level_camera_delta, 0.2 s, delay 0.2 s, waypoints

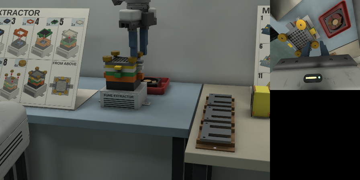R 8 195 1001, 0 100 0, 65 0 76, 31. Base. Camera 1141, 0 30 96, 100 1 0

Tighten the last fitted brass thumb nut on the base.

R500500500500500500469 B501500500
